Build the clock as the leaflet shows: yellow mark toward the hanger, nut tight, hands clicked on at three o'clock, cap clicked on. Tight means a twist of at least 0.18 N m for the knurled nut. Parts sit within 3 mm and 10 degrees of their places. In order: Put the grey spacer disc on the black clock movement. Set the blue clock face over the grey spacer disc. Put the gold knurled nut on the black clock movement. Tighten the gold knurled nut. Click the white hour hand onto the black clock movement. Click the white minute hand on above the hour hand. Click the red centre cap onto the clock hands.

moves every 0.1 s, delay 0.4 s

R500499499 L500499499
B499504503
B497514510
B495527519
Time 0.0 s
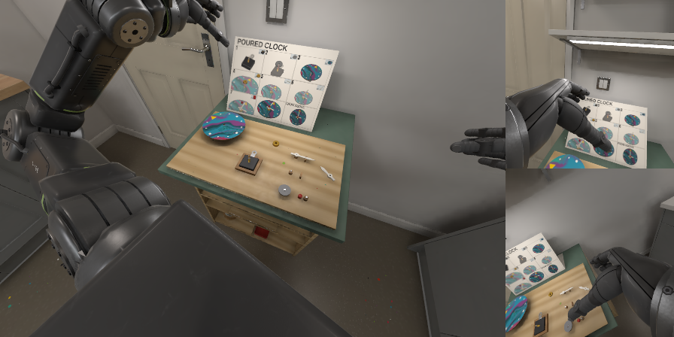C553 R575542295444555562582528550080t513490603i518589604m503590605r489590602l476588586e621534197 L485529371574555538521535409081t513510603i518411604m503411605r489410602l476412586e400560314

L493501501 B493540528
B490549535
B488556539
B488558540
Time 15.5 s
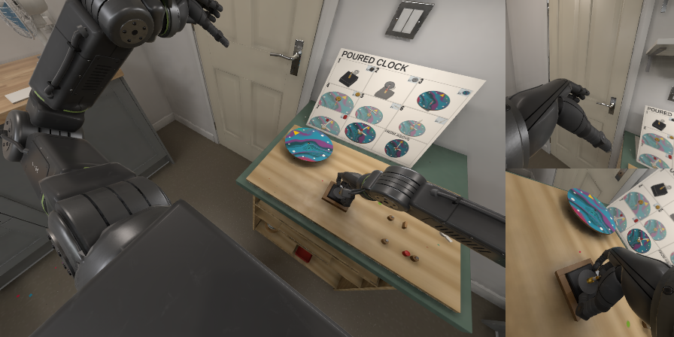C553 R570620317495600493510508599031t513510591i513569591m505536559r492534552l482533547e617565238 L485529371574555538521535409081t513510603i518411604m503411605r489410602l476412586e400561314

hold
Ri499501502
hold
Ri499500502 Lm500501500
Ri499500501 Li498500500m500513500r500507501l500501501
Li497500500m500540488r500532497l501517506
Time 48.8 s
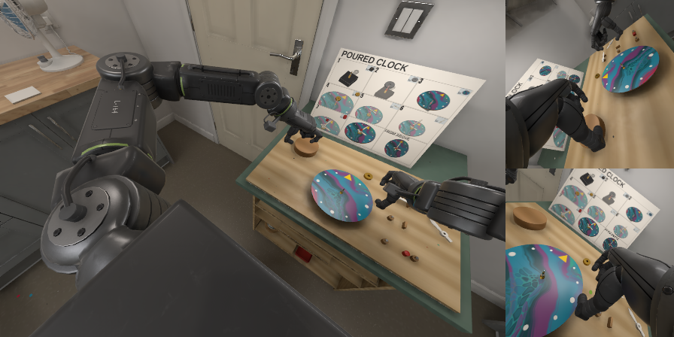C553 R590603313490599511534493594026t513512591i513565591m505537562r492534555l482533550e620532224 L534596351516598513404513525025t513488591i513437592m505463563r492467556l482467550e434548341

R519515535498462494500t500502499e498545529 L493505501505505501500t500499500i500501500m499500500l499500500
R516520531498463495500i500502501e494551535 Lt500497500i500503500m500500499l501500500
R512525524498467497500e490547534 L499500499t501488497i502512495m501500498r500500498l500500498
R508527517498472498500 Lt501499500i500499500m501500500r500501500l501500500
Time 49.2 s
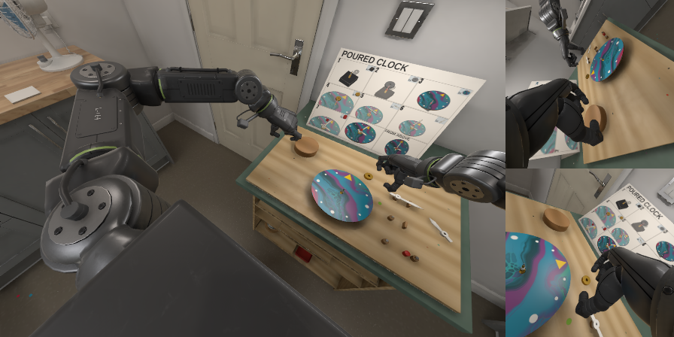C553 R596605324495600505491495599024t513513591i514563591m505537562r492534555l482533550e619537231 L527597354520595525410507543019t513484590i514441591m505463562r492466555l482467550e427550338

R504524510499481499500 Lm500500501l500500501
R502520504500490499500 Lr500500501
R501513501
R500507499
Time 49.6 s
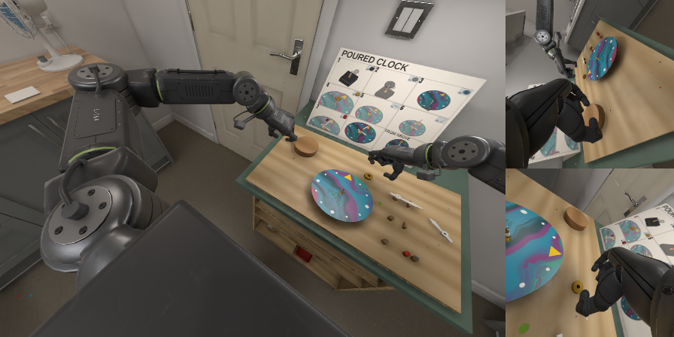C553 R602614334499600500450500586024t513514590i514565592m505537562r492534555l482533550e616552242 L526597354519594527411506545012t514478589i515445590m506463561r492466555l482467549e426550337

R500503499
R500501499
hold
hold
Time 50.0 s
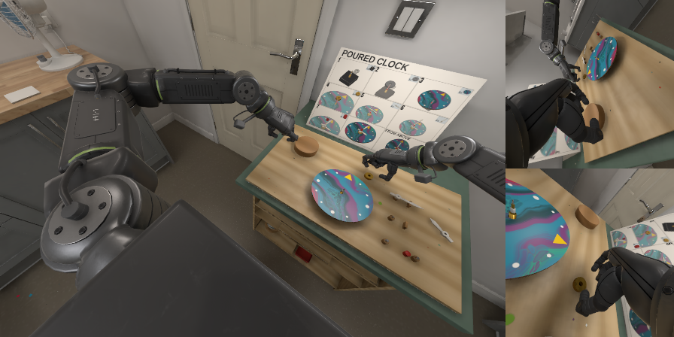C553 R602618335500600500445500583024t513514590i514565592m505537562r492534555l482533550e614557245 L526597354519594526411506545018t514482590i514439591m505463562r492466555l482467550e426550338

R500504498
R499508498
R499512498500499500500
R499513499
R500512499
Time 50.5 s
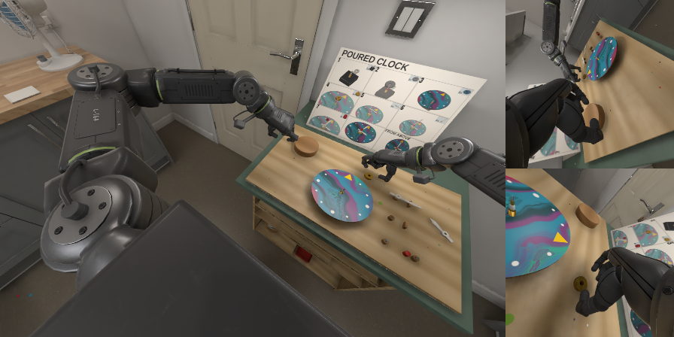C553 R602619335500600500445500583024t513514590i514565592m505537562r492534555l482533550e614557245 L526597354519594526411506545018t514482590i514439591m505463562r492466555l482467550e426550337

R500509499
R500505499
R499503499t501502500i500497500
Rt501504500i500495500
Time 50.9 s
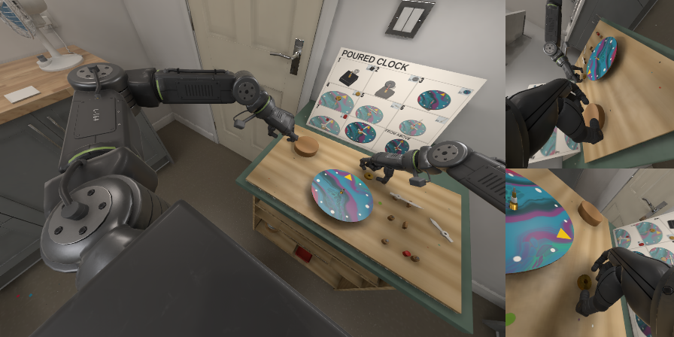C553 R602623335500600500444500583024t513514590i514565592m505537562r492534555l482533550e614560246 L526597354519594526411506545018t514482590i514439591m505463562r492466555l482467550e426550338

Rt501504500
Ri500495500
Rt500502500i501495500
Ri501495500
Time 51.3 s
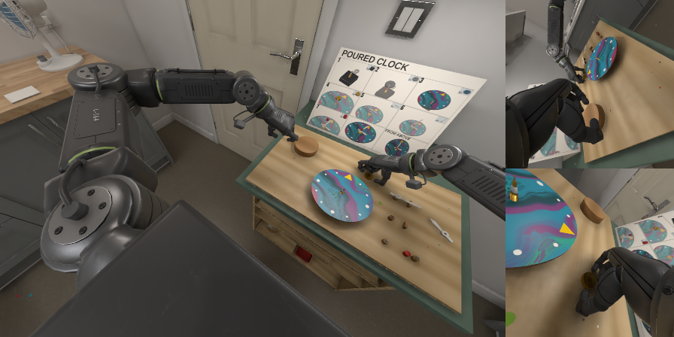C553 R602625336500600500444500583022t514515590i513563592m505537562r492534555l482533550e613561246 L526597354519594526411506545018t514482590i514439591m505463562r492466555l482467550e426550338

Rt500503500i500495500
Rt500503500i500495500
Rt500504500i500495500
Rt500500499i500499500
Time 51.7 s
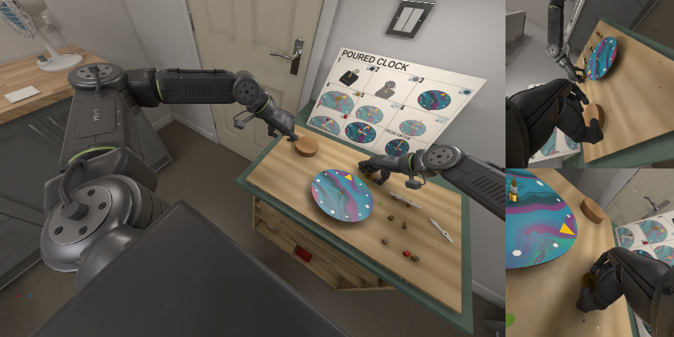C553 R602625335500600500444500583016t514519590i514558591m505537562r492534555l482533550e613561246 L526597354519594526411506545018t514482590i514439591m505463562r492466555l482467550e426550338

Rt500502499i500497499m500500498r500500499l500500499
Rt501503498i501497498m500500497r500500498l500500498
Rt501505499i501496499l501500498
R500498498i501495499m500500497r500500498l501500498
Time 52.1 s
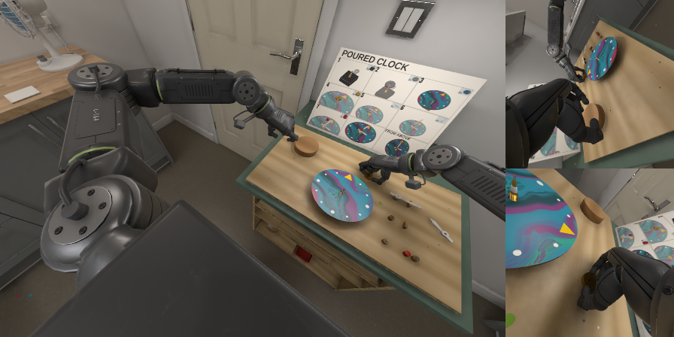C553 R602625335500600500444500583012t514521591i514555592m505537562r492534555l482533550e613561246 L526597354519594526411506545018t514482590i514439591m505463562r492466555l482467550e426550338

R500496498r500500498l501500498
R500494499m500500497r500500498
R500491499i501495498r500500498l500500498
R500490499
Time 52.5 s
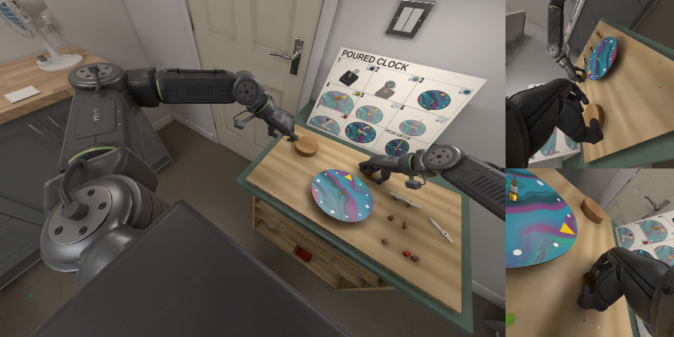C553 R602625335500600500444500583011t515522590i515555592m505537559r492534553l483533548e613561246 L526597354519594526411506545018t514482590i514439591m505463562r492466555l482467550e426550338

R500489499t499503499m500500498r499500498
R500491499
hold
R500497498m500501499r500501499l500501499
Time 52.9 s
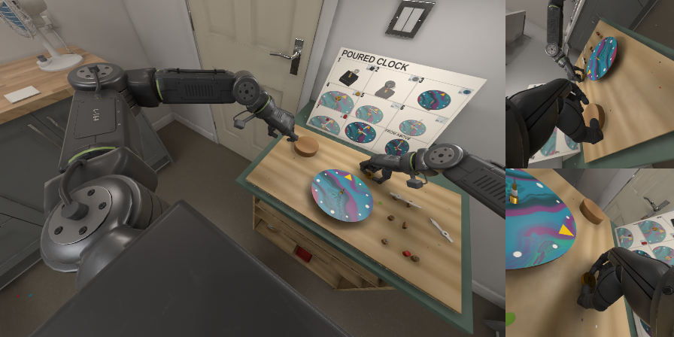C553 R602623335500600500444500583011t515522591i515555592m505537556r492534551l483533545e614560246 L526597354519594526411506545018t514482590i514439591m505463562r492466555l482467550e426550337

R500498498
hold
hold
hold
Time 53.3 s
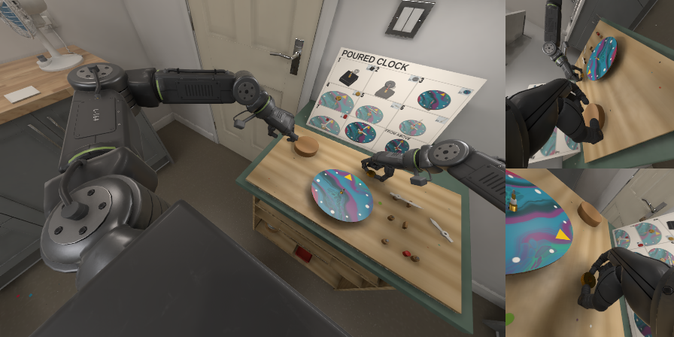C553 R602620335500600500444500583011t514522591i515555592m505537554r491534549l482533545e614559245 L526597354519594526411506545018t514482590i514439591m505463562r492466555l482467550e426550337

R498490498500497500500e499493502
R495481496500493500500
R488473492501486500500
R480471488501479500500
R470474482501471500500
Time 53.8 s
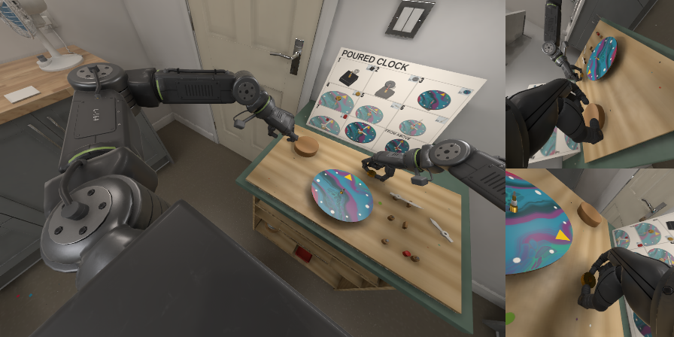C553 R602620335500600500444500583012t514522591i515555592m505538554r492535549l482534544e614558245 L526597354519594526411506545018t514482590i514439591m505463562r492466555l482467550e426550337

R461478477500464501500
R455484474500460501500e496499507
R452490472500459501500e495500509
R454496473501460501500e494501510
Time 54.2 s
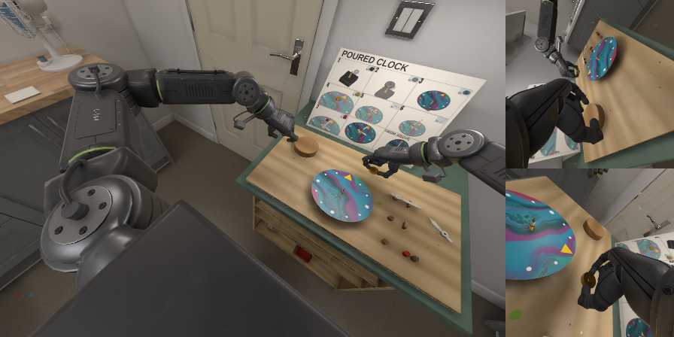C553 R596611332500600501427500568012t514522591i515555592m505538554r492535549l482534544e615555244 L526598354519594526411506545018t514482590i514439591m505463562r492466555l482467550e426550338

R458502475500463501500
R466504480500468501500
R473506484500473501500e491502514
R482507488500481501500e493500511
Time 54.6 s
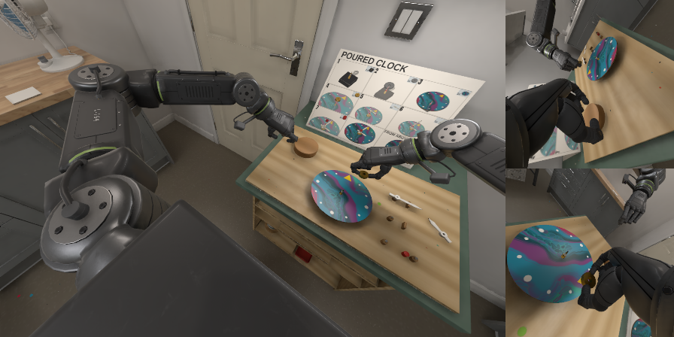C553 R581607323499600502404499528012t514522591i515555592m505538554r492535549l482534544e614555246 L526598354519594526411506545018t514482590i514439591m505463562r492466555l482467550e426550338

R489506492500488501500e494497510
R494505495500494501500
R497503497500497500500
hold
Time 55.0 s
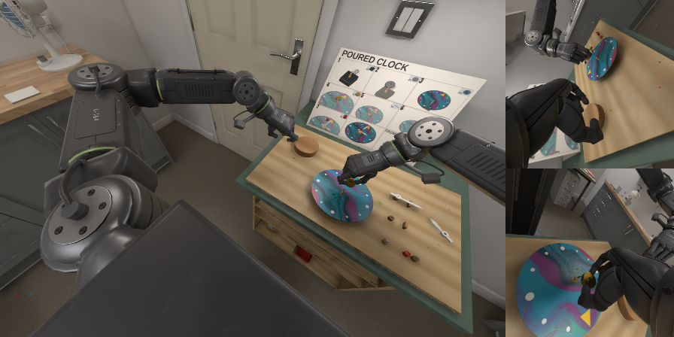C553 R571609318498600502400498494012t514522591i515555592m505538554r492535549l482534544e611555250 L526597354519594526411506545018t514482590i514439591m505463562r492466555l482467550e426550337

hold
hold
hold
hold
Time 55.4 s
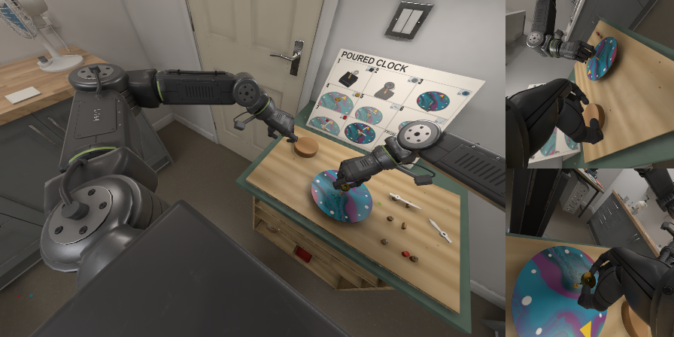C553 R569611317498600501401498489012t514522591i515555592m505538554r492535549l482534544e611556251 L526598354519594526411506545018t514482590i514439591m505463562r492466555l482467550e426550338

hold
hold
R501499498
Rt501502499i501494497r500501499
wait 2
R501501499t500503499i501493497l500501500
R501502498t500505498i501492496l500501499
R502504498m500500499
